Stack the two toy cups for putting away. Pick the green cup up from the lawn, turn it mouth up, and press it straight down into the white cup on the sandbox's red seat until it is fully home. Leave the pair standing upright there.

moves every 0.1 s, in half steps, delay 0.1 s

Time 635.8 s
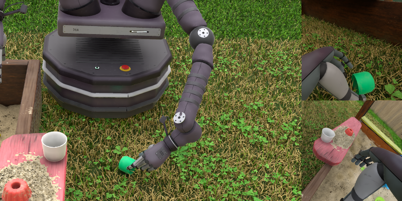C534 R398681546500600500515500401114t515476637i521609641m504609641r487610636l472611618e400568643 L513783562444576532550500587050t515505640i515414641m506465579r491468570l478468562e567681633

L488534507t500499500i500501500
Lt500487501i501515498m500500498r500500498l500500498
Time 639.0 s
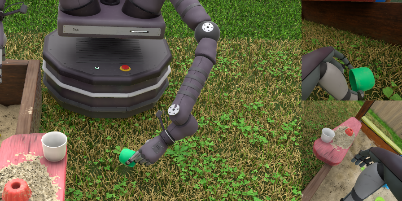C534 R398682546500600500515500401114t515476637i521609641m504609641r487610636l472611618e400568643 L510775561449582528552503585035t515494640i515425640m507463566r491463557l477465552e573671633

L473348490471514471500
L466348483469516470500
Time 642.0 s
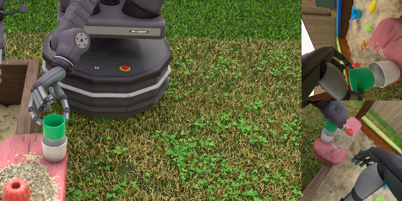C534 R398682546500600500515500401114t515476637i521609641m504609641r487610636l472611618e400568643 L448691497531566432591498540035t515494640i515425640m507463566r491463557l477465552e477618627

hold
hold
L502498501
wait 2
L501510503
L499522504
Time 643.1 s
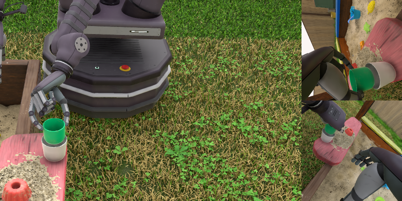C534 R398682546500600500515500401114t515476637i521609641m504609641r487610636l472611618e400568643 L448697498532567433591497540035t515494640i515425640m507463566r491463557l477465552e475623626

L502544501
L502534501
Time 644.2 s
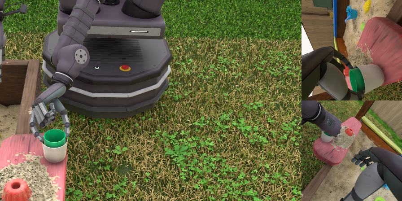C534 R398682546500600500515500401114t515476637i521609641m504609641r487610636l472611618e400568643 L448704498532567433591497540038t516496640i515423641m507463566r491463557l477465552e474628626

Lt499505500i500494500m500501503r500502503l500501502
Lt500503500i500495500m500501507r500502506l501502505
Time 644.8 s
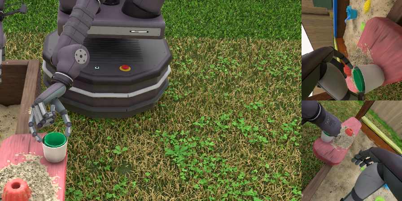C534 R398682546500600500515500401114t515476637i521609641m504609641r487610636l472611618e400568643 L448704498532567433591497540043t515499640i515417641m507464576r491466566l477467559e474628626

hold
hold
L502488501501498506500t500513500i500487500r500500501
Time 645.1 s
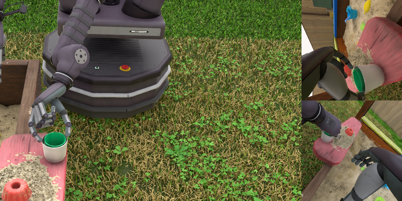C534 R398682546500600500515500401114t515476637i521609641m504609641r487610636l472611618e400568643 L448704498532567433591497540043t515499640i515417641m507465579r491468569l478468562e474628626

L502478501503496514500t500521499i500475500
L503468502507494526500t500520498i500477500
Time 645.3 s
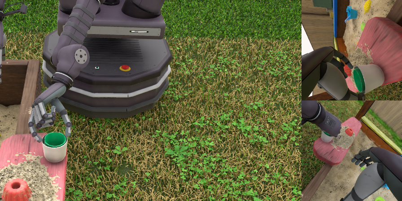C534 R398682546500600500515500401114t515476637i521609641m504609641r487610636l472611618e400568643 L448704498532567433591498541056t515508640i515408641m507465580r491468570l478468562e475627626

L505464503509492537500t500512497
L507462504512490544500
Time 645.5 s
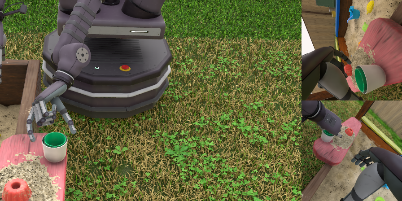C534 R398682546500600500515500401114t515476637i521609641m504609641r487610636l472611618e400568643 L448702498529569434591502542075t515520639i515394641m507465580r491468570l478468562e476625625

L507462504512488548500
L507462507513488549500
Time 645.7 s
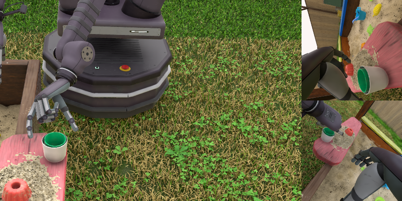C534 R398682546500600500515500401114t515476637i521609641m504609641r487610636l472611618e400568643 L449700498523574437589510544081t515524638i515391641m507465580r491468570l478468562e481621624

L507464507513490549500
L509464508513490549500
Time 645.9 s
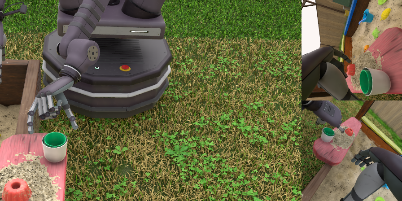C534 R398682546500600500515500401114t515476637i521609641m504609641r487610636l472611618e400568643 L449697499513580441584523549081t515524637i515391641m507465580r491468570l478468562e489616621

L508464510512490548500
L505466510510490543500
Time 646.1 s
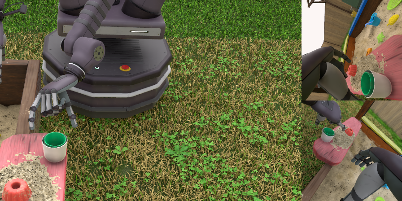C534 R398682546500600500515500401114t515476637i521609641m504609641r487610636l472611618e400568643 L449695500504583444579532552081t515524637i515391641m507465580r491468570l478468562e495613620

L505470510509492537500
L505480508
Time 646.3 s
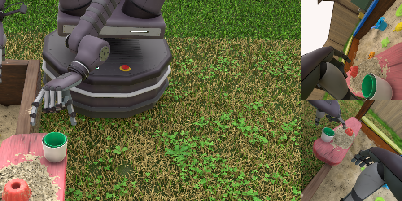C534 R398682546500600500515500401114t515476637i521609641m504609641r487610636l472611618e400568643 L449693501496584446574539555081t515524637i515391641m507465580r491468570l478468562e500611619

hold
hold
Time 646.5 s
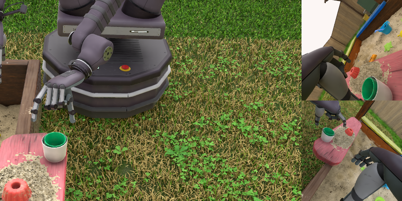C534 R398682546500600500515500401114t515476637i521609641m504609641r487610636l472611618e400568643 L449691501491585448570543557081t515524637i515391641m507465580r491468570l478468562e502610619

L502496501501500503500
hold
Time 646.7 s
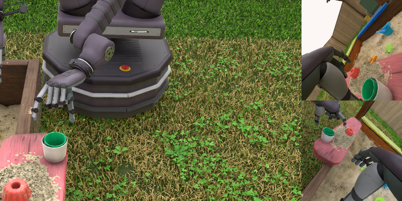C534 R398682546500600500515500401114t515476637i521609641m504609641r487610636l472611618e400568643 L449691501490585448570543557081t515524637i515391641m507465580r491468570l478468562e503610619

hold
hold
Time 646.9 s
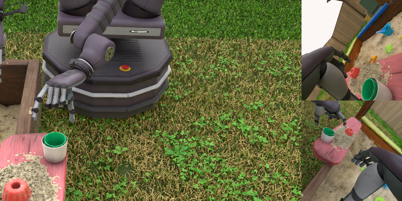C534 R398682546500600500515500401114t515476637i521609641m504609641r487610636l472611618e400568643 L449691501490585448569544557081t515524637i515391641m507465580r491468570l478468562e503610619

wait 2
Lt506497502i501497499m500500501
Lt536474504i503483494m499502519r500501508l500501502
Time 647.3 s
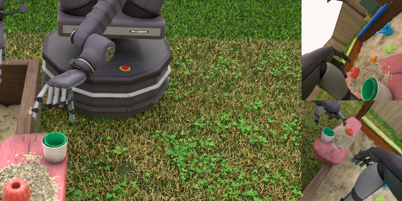C534 R398682546500600500515500401114t515476637i521609641m504609641r487610636l472611618e400568643 L449691501489585448569544557081t515524637i515391641m507465580r491468570l478468562e503610619

Lt565437491i506474489m497466557r498491542l500503517
Lt560405467i509462476m497400555r494440567l491475550
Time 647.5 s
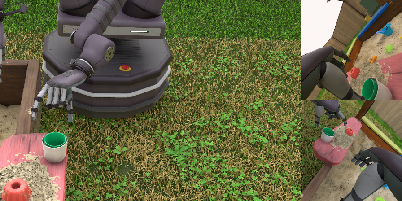C534 R398682546500600500515500401114t515476637i521609641m504609641r487610636l472611618e400568643 L449691501489585448569544557070t542508641i517378637m506467595r491469577l478469564e503610619

Lt516396448i508474482m499376514r491385537l480420546
Lt478422456i505486489m501413480r493388491l482398509
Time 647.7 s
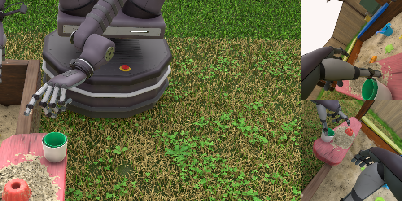C534 R398682546500600500515500401114t515476637i521609641m504609641r487610636l472611618e400568643 L449691501489585448569544557053t585460627i522360627m503423642r488453621l476468590e503610619

Li502491491m501466480r498438472l491429481
Lt488489494i501494493m500489490r500483486l500474482
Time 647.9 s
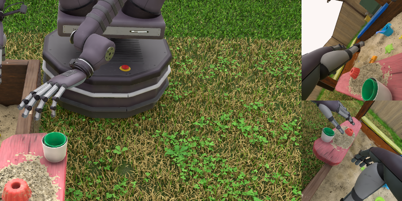C534 R398682546500600500515500401114t515476637i521609641m504609641r487610636l472611618e400568643 L449691501489585448569544557031t572389586i526346616m504339625r482349620l458377608e503610619

Lt494497500m500493493r500495495l501493493
L505510503501498503500t496499501m500495495
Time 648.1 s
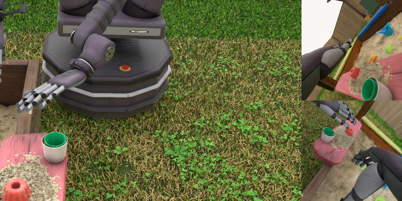C534 R398682546500600500515500401114t515476637i521609641m504609641r487610636l472611618e400568643 L449691501489585448569544557031t565384584i527341610m504333620r482341614l458366598e503610619

L511530505503496509500t497498499
L519560508506494520500
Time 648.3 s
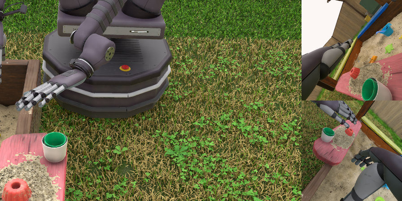C534 R398682546500600500515500401114t515476637i521609641m504609641r487610636l472611618e400568643 L449691501489585448569544558032t561382584i527341610m504330617r482339611l459364596e504611618

L520588510509492530500
L517608511509490537500
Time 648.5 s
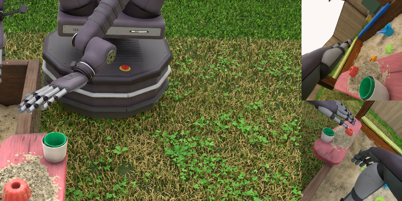C534 R398682546500600500515500401114t515476637i521609641m504609641r487610636l472611618e400568643 L450695502487585449567546559032t562382583i527341610m504329616r482339611l459363596e505612617

L507618512510490543500
L502618511510490540500
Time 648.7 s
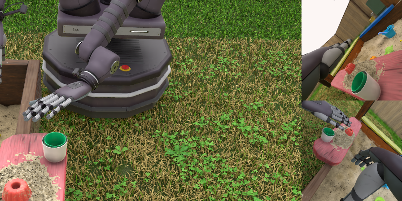C534 R398682546500600500515500401114t515476637i521609641m504609641r487610636l472611618e400568643 L451703503480585451561550562031t562382583i527341610m504329616r482339611l459363596e509618615

L499610509509492534500
L497592508505494525500
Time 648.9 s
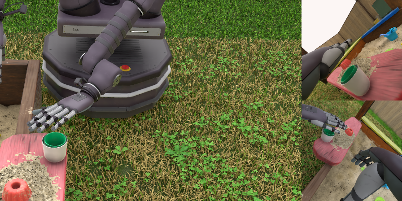C534 R398682546500600500515500401114t515476637i521609641m504609641r487610636l472611618e400568643 L451715504471583453552555566031t561382583i527341610m504329616r482339611l459363596e515630612

L497574505
L498554503
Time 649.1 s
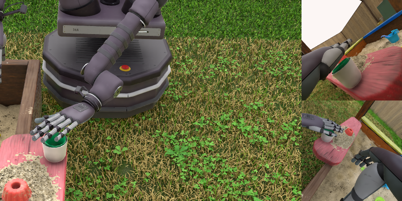C534 R398682546500600500515500401114t515476637i521609641m504609641r487610636l472611618e400568643 L450722504466582454547557567031t561382583i527341610m504329616r482339611l459363596e516637611

L499540502
L501532503
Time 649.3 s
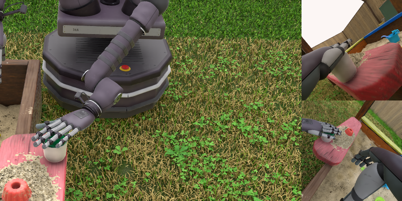C534 R398682546500600500515500401114t515476637i521609641m504609641r487610636l472611618e400568643 L450726504465582454546558568031t561382583i527341610m504329616r482339611l459363596e516639611

L502528501502500501500
L503526502503500499500
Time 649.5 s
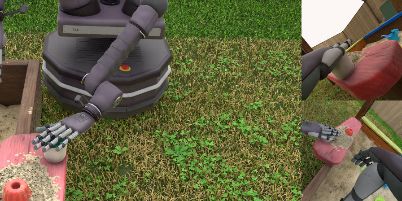C534 R398682546500600500515500401114t515476637i521609641m504609641r487610636l472611618e400568643 L450728504465581454546558568031t561382583i527341610m504329616r482339611l459363596e516642611

L502532504
L503538507
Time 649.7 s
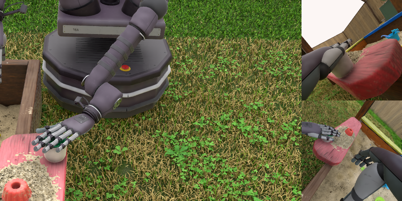C534 R398681547500600500515500401114t515476637i521609641m504609641r487610636l472611618e400568643 L450729504464581453545559567032t561382583i527340608m504329616r482338610l459363595e516644611

L503544507507500497500i500501502
L502546508r499503503l500501501
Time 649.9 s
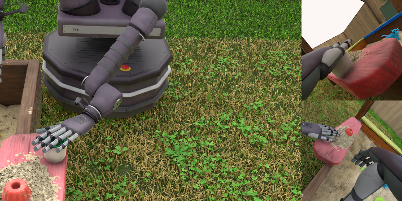C534 R398681547500600500515500401114t515476637i521609641m504609641r487610636l472611618e400568643 L450729504465581452545559567033t561382583i527339608m505328615r482337609l458363595e516644611

Li499503504
L502544511i499505506m499502502r499503504l500502501
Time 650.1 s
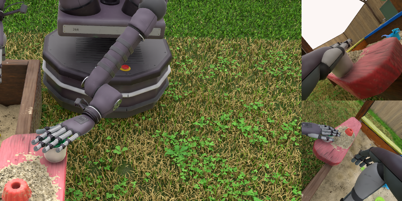C534 R398681547500600500515500401114t515476637i521609641m504609641r487610636l472611618e400568643 L450730503465580451546560566034t561382583i528336605m505328615r482338609l458363595e515645611

L502544511i499506507l500502502
Li499505507m499503503r499503504
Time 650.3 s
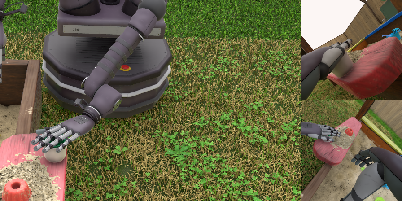C534 R398682547500600500515500401114t515476637i521609641m504609641r487610636l472611618e400568643 L450730503465580451546560566033t561382583i528338606m504328615r482337609l459364596e515645611

Li498505506m499502503r499505505l500502502
Li498507508m499502503r499505506l500501502
L502534511i498508509r499504505l500501502
L502518511i499506508m500503503l500500501
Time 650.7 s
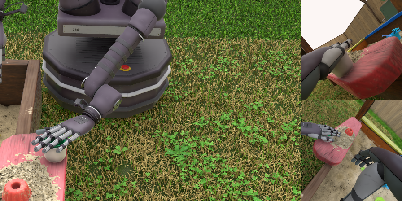C534 R398681547500600500515500401114t515476637i521609641m504609641r487610636l472611618e400568643 L450730503465580451546560566033t561382583i527339608m504328615r482338610l458365597e515645611

L501502513i498506508m500503503l501501500
L501486510r499504505l501500500
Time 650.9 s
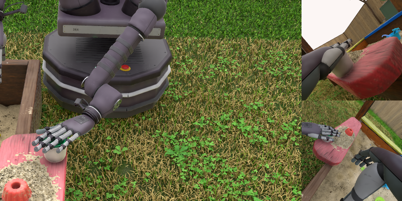C534 R398682547500600500515500401114t515476637i521609641m504609641r487610636l472611618e400568643 L450729504466580452546559566031t561382583i527339609m504330617r482338611l458364596e515643611

L502470511r499504504
L505452510i499506507m500498499r499503502
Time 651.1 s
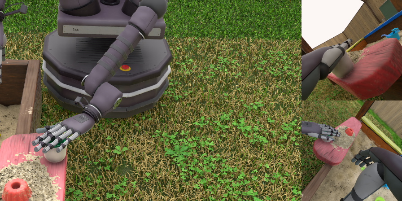C534 R398682546500600500515500401114t515476637i521609641m504609641r487610636l472611618e400568643 L450728504466581453546558567030t561382583i526341611m504331618r482339612l459365597e515642611

L510432518i500503503m501498498r500502502
L519414529i501500499r500497497
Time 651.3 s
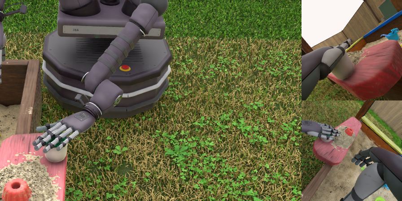C534 R398682546500600500515500401114t515476637i521609641m504609641r487610636l472611618e400568643 L450726505466582455546557568029t561382583i525345616m504330618r481343615l459364596e516639611

L531410544i501495494m500498497r501497497
L541412558i501492491m500497496r501497497
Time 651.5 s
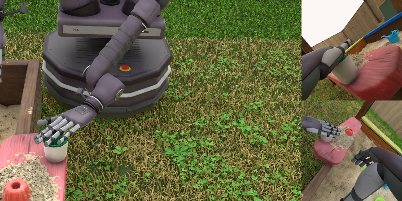C534 R398681546500600500515500401114t515476637i521609641m504609641r487610636l472611618e400568643 L452718507466582455546557568026t561382583i526349619m504333621r481341613l459364596e519627612

L551420569
L554430578m500497496
